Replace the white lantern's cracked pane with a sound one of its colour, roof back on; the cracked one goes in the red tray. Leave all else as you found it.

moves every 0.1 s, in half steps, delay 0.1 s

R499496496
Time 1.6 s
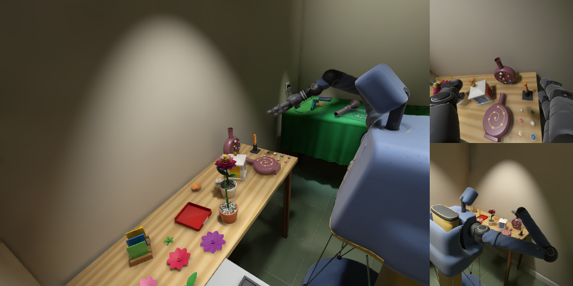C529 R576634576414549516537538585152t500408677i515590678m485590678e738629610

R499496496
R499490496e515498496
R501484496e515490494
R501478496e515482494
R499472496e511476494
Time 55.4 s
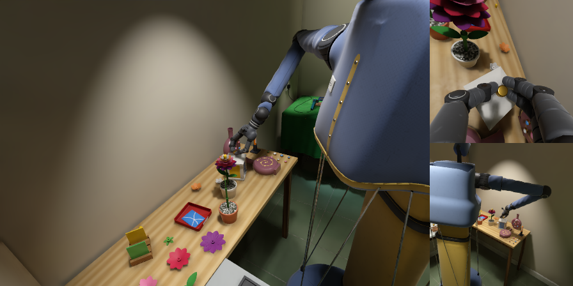C529 R511673535437576486445469577011t500483676i515511675m485520678e627543615

R502508498
hold
hold
Rt500506498m500491497
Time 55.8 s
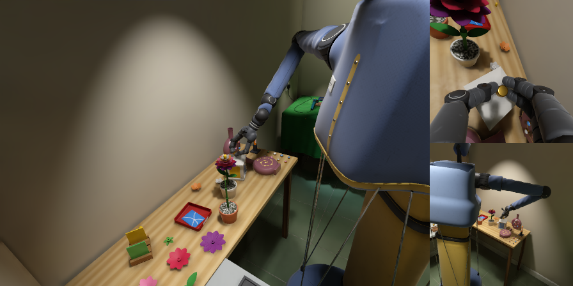C529 R511675535437576486445469577010t500483676i515511675m485520678e626543615

R502496498t500502499m500497499
R504496497t500499500i500501500m500501500
R504494497t500498500i500502500m500502500
R508482499t500497500i500504500m500503500
R512468498t500500499i500501500m500499500
R518452501t500496500i500506501m500504500
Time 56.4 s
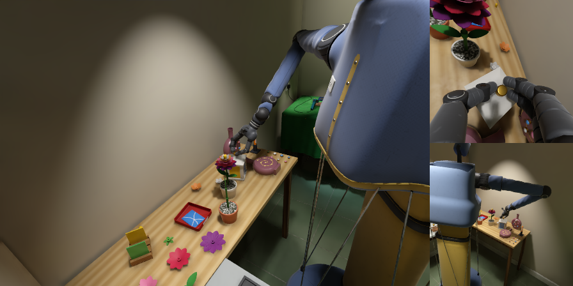C529 R512672535437576486445469577016t500480676i515513675m485523678e628542614

R523438502t500487501i500517502m500512500
R535422505t500478501i500526502m500520499
R546414507t500473501i500531502m500525500
R550414510t500474500i500528501m500524500
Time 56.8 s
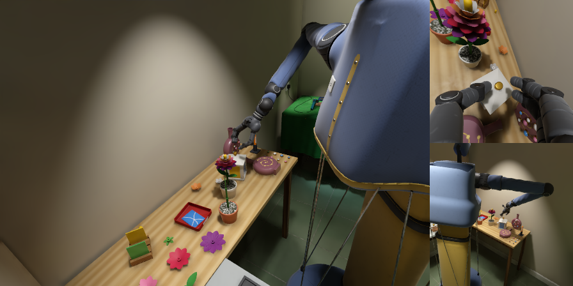C529 R519658537437577486445469577047t500465677i515532677m485537678e639534613

R548424509m500515500
R537444506i500510500e571460477
R523462502
R510480500
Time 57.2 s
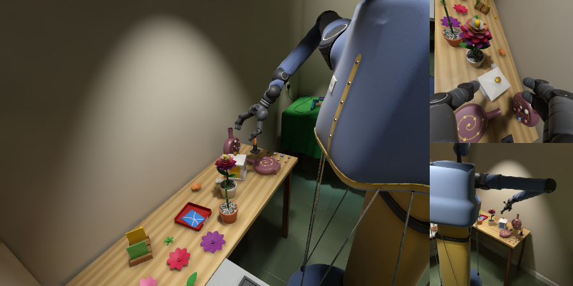C529 R528644539437576486445469577088t500444676i515554678m485555678e657522609

hold
hold
hold
hold
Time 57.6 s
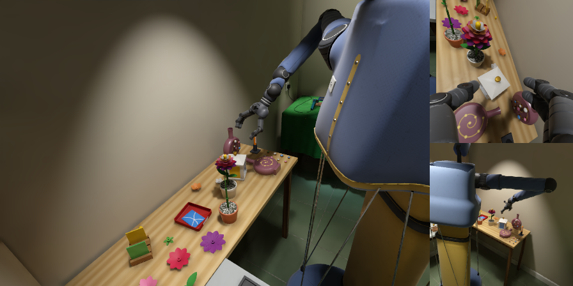C529 R529643539437577486445469577089t500443676i515555678m485555678e660521607

hold
R499496496
hold
hold
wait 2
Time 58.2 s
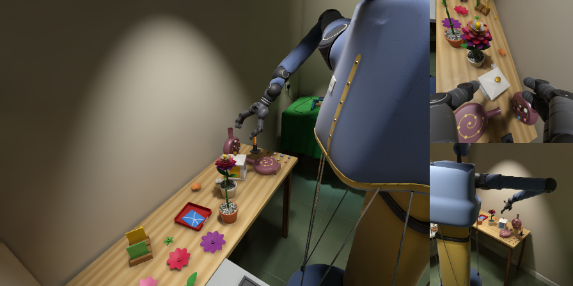C529 R528643539437577486445469577089t500443676i515555678m485555678e660521608

hold
hold
hold
hold
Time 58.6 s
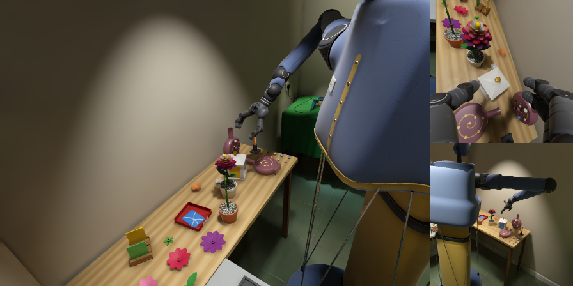C529 R528643539437577486445469577089t500443676i515555678m485555678e660521608

hold
hold
hold
hold
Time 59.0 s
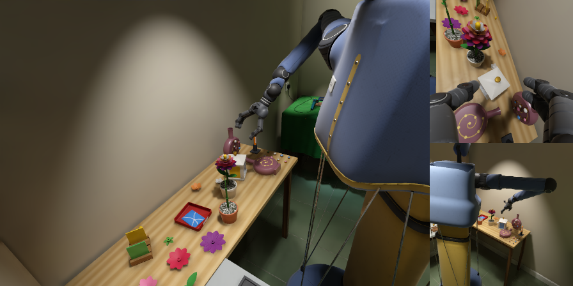C529 R528643539437577486445469577089t500443676i515555678m485555678e660521608

done
